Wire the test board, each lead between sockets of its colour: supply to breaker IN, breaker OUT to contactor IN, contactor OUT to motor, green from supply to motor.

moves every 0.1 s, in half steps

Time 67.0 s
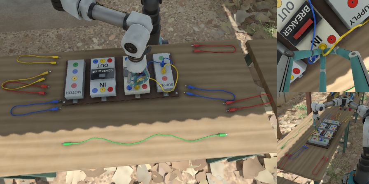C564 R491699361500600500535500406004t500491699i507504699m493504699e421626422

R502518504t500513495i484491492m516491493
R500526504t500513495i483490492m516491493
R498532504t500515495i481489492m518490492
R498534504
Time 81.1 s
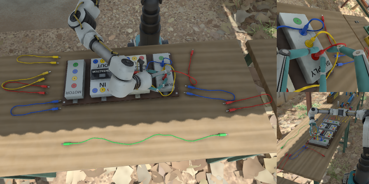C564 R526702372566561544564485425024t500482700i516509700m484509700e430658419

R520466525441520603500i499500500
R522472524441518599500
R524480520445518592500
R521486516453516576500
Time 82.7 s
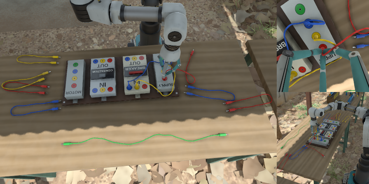C564 R526699374500600500558500418002t500491698i505503698m494504698e443632413

Rm517490493
R502502502t500513495i482489491m517490492
R502508504
R502518504
R500526504
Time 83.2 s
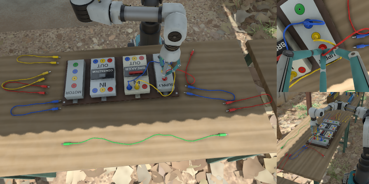C564 R526700374500600500558500418001t500492698i505503698m495504697e443633413

R500534504
R498536504
R498536504
hold
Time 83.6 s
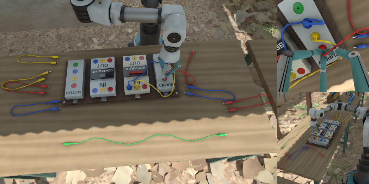C564 R526702373500600499558499418001t500492697i505503697m495504697e443634413

hold
hold
R500510504t500511496i485491494m514491495
R502492504t500504499i494496498m506496499
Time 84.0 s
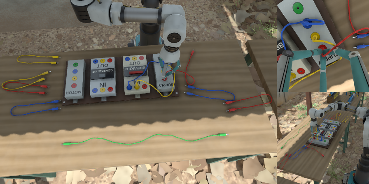C564 R526702373500600499558499418001t500492697i504503697m494504697e443634413

R502460504t500492501i508504501m493503502
R502426506500494500500t500489502i512506502m489505502
R507392510498466498500t500489502i513507502m489505502
R515380517498432500500t500495501i507504501m494503501e510442503
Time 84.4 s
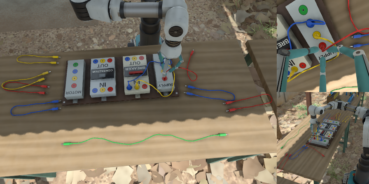C564 R526692374501600499564499423025t500481700i516510699m484509699e443631413

R530396530500402500500t500499500e522450500
R545422543500384502500t500501500m501500500e534462498
R554452554500374502500i499499500m501500500e536482495
R559474560500370502500e540498493
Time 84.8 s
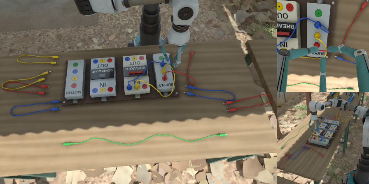C564 R533680380500600499596499472025t500481700i517510699m484510699e447624413

R559492560500368502500e538508493
R558502558500368502500e538514493
R556506556500368500500e538516493
R554510554500368500500e540520493
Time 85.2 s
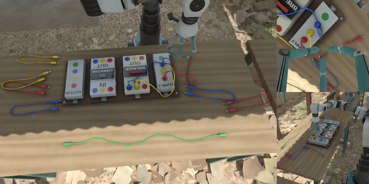C564 R540680387500600499595500532025t500481700i516509699m484510699e454625412

R554514552500370500500e532496498
R552516552500370500500e534492498
R552518552500368500500e532490500
R550522552500368500500
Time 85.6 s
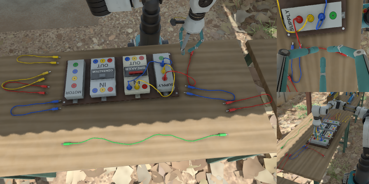C564 R548682395500600500553500585025t500481700i516509699m484510699e459624411

R550526550500368500500
R550530552500368500500
R552534550500368500500
R552540552500368500500
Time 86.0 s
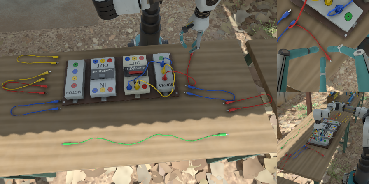C564 R556687402500600500487500599025t500481700i516509699m484510699e465628411

R550548550500370500500e544536499
R548558549500372500500e542538499
R546572547500376500500e540544501
R541582541500386500500e534550502
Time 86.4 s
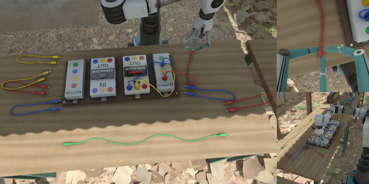C564 R564697410500600500422500563025t500481700i516509699m484510699e472633410

R535584538500414500500
R528576530500446500500
R520554521
hold
